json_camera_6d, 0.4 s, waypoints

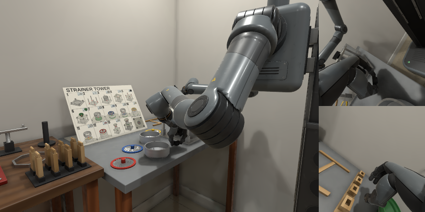R 114 -4 1374, -16 93 33, -69 -34 63, 38, tips 16 20 123, 26 74 125, 6 74 125, -13 40 66. L 76 158 816, -6 91 41, -85 16 -49, 13, tips 16 -26 123, 25 -66 125, 6 -45 63, -14 -43 56. Base. Camera 312, 0 -99 -15
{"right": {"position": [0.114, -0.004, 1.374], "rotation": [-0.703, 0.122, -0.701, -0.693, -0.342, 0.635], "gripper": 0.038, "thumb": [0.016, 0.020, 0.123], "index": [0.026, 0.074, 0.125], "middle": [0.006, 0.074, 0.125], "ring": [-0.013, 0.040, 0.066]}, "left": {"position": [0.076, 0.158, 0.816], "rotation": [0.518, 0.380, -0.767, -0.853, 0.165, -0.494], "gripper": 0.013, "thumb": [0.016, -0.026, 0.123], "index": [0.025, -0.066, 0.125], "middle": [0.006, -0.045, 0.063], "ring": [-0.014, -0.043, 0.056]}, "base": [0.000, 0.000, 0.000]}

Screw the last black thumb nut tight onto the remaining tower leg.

{"right": {"position": [0.114, -0.004, 1.374], "rotation": [-0.703, 0.122, -0.701, -0.693, -0.342, 0.635], "gripper": 0.037, "thumb": [0.016, 0.019, 0.123], "index": [0.026, 0.074, 0.125], "middle": [0.006, 0.074, 0.125], "ring": [-0.013, 0.040, 0.066]}, "left": {"position": [0.079, 0.160, 0.814], "rotation": [0.482, 0.602, -0.636, -0.864, 0.206, -0.460], "gripper": 0.000, "thumb": [0.018, -0.036, 0.122], "index": [0.024, -0.057, 0.122], "middle": [0.006, -0.045, 0.063], "ring": [-0.013, -0.043, 0.056]}, "base": [0.000, 0.000, 0.000]}
